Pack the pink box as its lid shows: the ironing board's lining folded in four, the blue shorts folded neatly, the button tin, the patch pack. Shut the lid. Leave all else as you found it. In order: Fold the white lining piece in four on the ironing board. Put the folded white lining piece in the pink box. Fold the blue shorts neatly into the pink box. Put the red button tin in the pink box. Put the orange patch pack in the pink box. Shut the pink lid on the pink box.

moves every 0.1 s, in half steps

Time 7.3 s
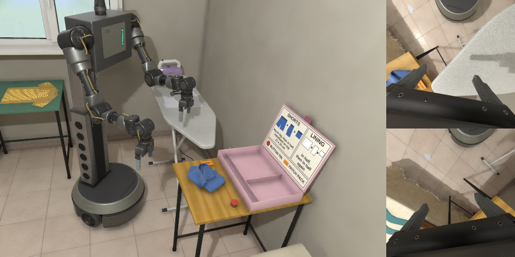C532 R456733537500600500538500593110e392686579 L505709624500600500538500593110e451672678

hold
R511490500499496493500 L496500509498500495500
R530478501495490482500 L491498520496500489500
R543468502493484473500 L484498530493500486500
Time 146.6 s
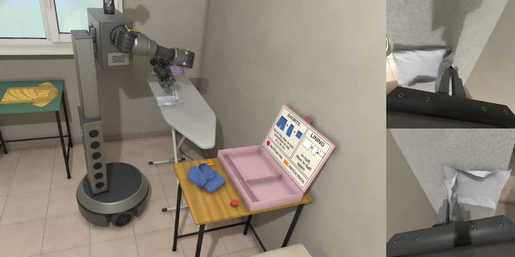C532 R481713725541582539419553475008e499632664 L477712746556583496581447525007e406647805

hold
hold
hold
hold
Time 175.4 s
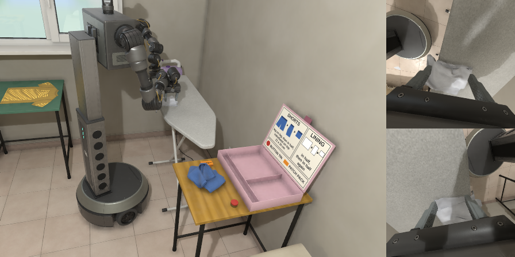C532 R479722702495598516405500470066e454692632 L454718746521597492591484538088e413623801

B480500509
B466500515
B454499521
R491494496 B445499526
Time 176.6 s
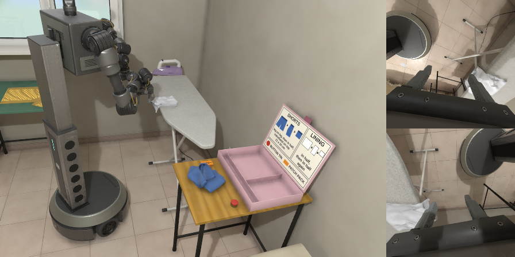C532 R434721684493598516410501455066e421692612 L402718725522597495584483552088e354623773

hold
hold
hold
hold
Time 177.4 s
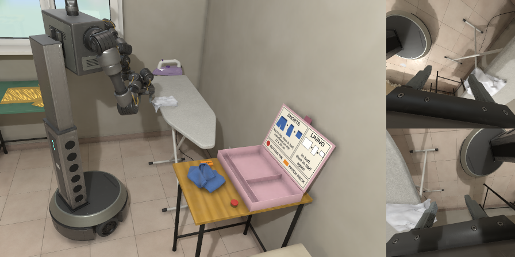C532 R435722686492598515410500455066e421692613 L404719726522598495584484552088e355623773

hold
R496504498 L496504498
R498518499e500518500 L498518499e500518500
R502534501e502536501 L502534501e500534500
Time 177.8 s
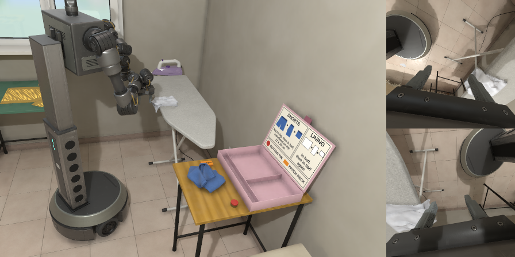C532 R435724685492598516410500456066e421693613 L404720726522597495584484552088e355625773

R502548501e500546500 L502548501e500546500
R502554501e491546500 L502554501e498552499
R498550499e491544500 L498552499e498550499
R498540499e498542499 L498540499e500542500
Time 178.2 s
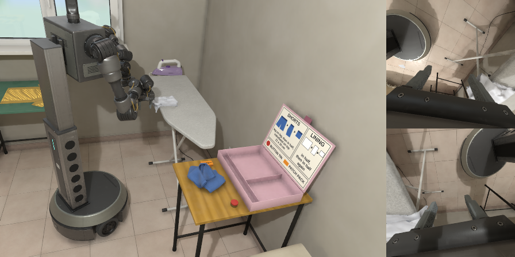C532 R435734686492598515410500455066e419703613 L404731726522598495584484552088e355635772

R500538500e503542499 L500538500e500540500
R502538501e506542501 L500536500e500538500
R502526501e513536500 L500526500e501528503
hold
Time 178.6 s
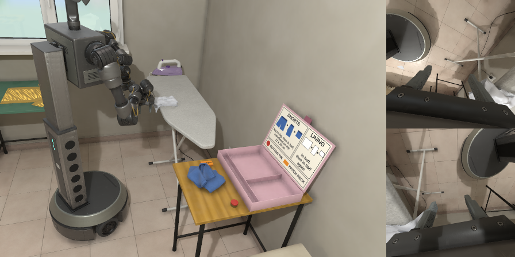C532 R435742686492598515410500456066e421711613 L404738726522597495584484552088e355643773

R498502499
hold
hold
R500500500
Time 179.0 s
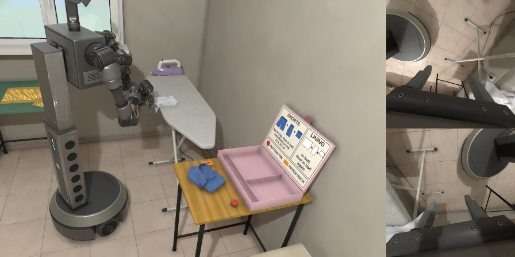C532 R435742685492598515410500455066e421712613 L404738726522597495584484552088e355643773

hold
R502502501501500498500
R505508504502502495500
R507516510504502491500
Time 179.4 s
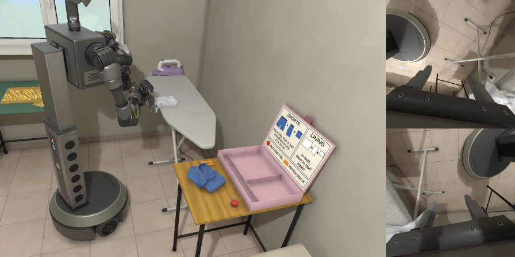C532 R436743686494598516410502456066e421712612 L404738726522597495584484552088e355643773

R509522515507502485500
R511526518509504480500
R515530520511504476500
R517532521512504473500
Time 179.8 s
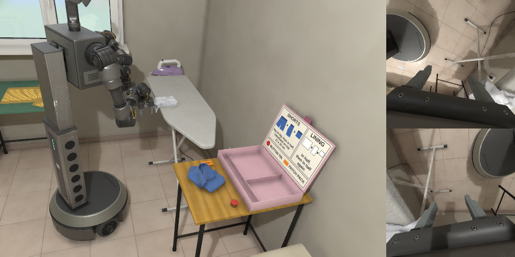C532 R438748690507597522410516458066e417713611 L404738726522597495584484552088e355643773

R519532522515504467500
R516528523517504464500e475506487
R514522522517504462500e473506488
R512516521519502458500e466506487
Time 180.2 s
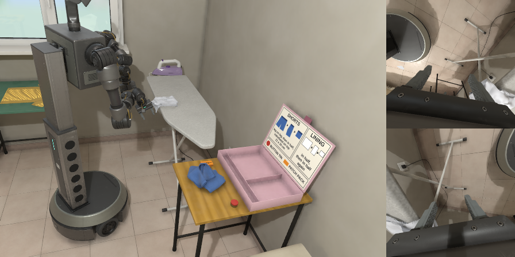C532 R442754694532589532417542464066e411715609 L404738726522597495584484552088e355643773

R509508519520502456500e462506483
R503498517520500456500e462504483
R496490514521498454500e462504483
R489482510523498455500e462504483
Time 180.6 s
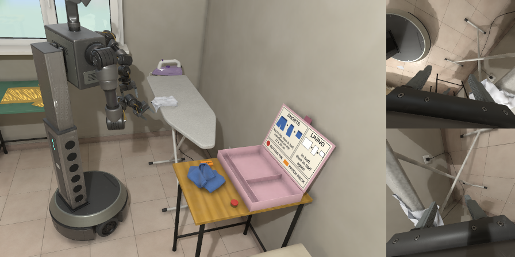C532 R443754698557570543435570472066e403716606 L404738726522597495584484552088e355643773

R482474510522498457500e464502483
R477470507521496459500e465500486
R472468503520496461500e467500485
R469466501518496466500e471500487
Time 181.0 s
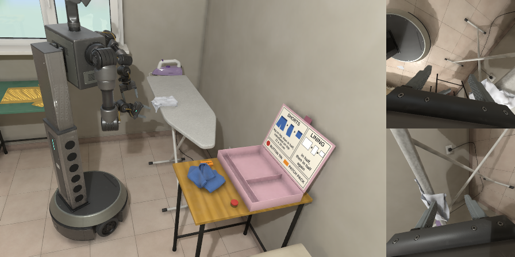C532 R438748700573543553460590483066e396716603 L404738726522597495584484552088e355643773

R467464500516496470500e475500488
R470468499514496474500e478500490
R472474498512496479500e482500492
R478480499509496484500e488498492
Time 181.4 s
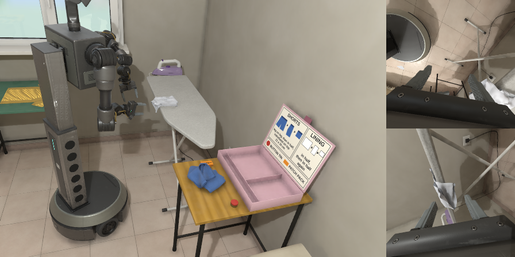C532 R432742699578523559478597492066e391716601 L404738726522597495584484552088e355643773

R485484500508496488500
R492492499
hold
R500500500
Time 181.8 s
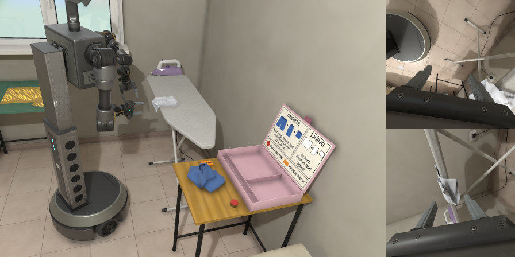C532 R430740699578517561483598494066e390716600 L404738726522597495584484552088e355643773

hold
hold
L507500503507504490497
L512502508512510479500
L514502508514512474500
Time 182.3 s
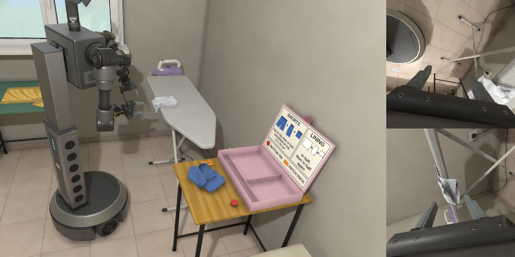C532 R430740699578517561483598494066e390716600 L406739727531595499584473547088e353644773

L514500508514512474500
L516500509514512474500
L516500509516512474494
L514500508515512476500
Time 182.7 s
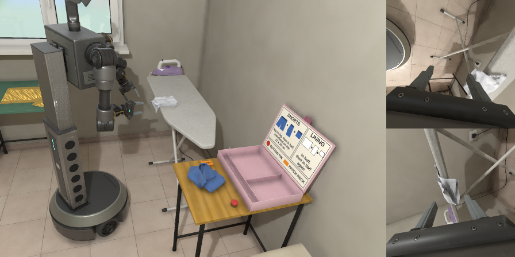C532 R430740699578517561483598494066e390716600 L409739729548587506581453535079e347649776

L515498507514512474500e462522511
L515500507514512474500
L515498507514510474500
L515500505512506473500
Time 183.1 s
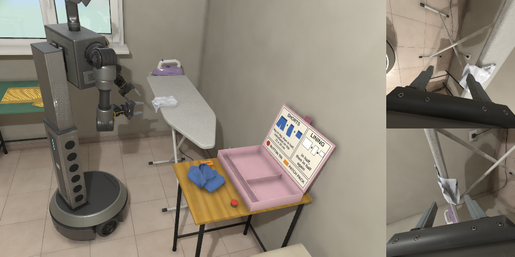C532 R430740699578517561483598494066e390716600 L412739730564576510573436524079e340654777

L514500504510504469497e452556496
L512502503510502467497e449572486
L510502507510500467500e452580474
L512502508510500467500e458580468
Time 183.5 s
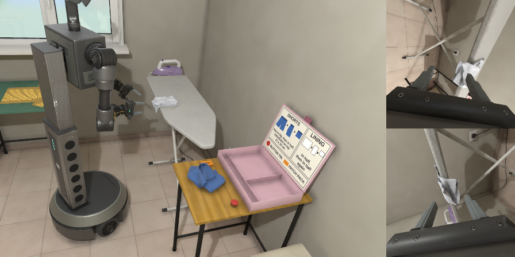C532 R430740699578517561483598494066e390716600 L414739731579560514558420518076e331667775

L514500504509500467500e460578462
L514502504510500467500e463576457
L514500504510500467500e463570455
L512500503510500467500e467564452
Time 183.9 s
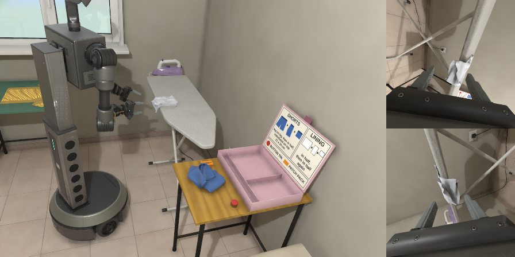C532 R430740699578517561483598494066e390716600 L417740732590540517539409512076e323681767

L510500502510500467500
L510500502510500467500
L510500502510500469500
L504500500505500480500
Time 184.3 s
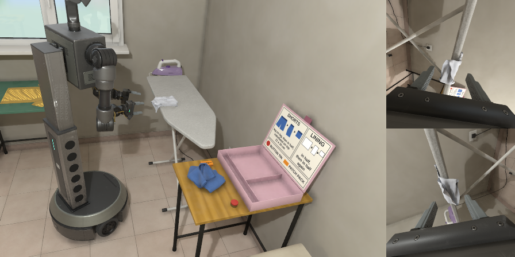C532 R430740699578517561483598494066e390716600 L419740733596519519518402505076e320691758

hold
L500498500
hold
R502500501501500498493 L504502500
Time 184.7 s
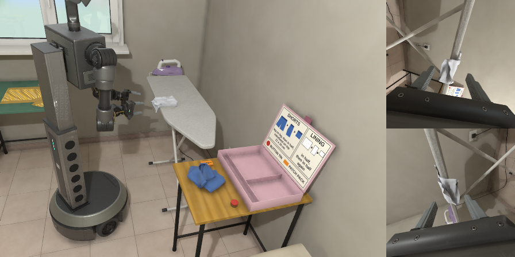C532 R430740699578517561483598494066e390716600 L419740733597517519516402506076e320692757

R516498509502502496500 L517506501502498496500
R530494516502502496485 L533510504503500493497
R537492521502502496500 L541512506503500493500
R537494521502500495493 L543512506503500493500
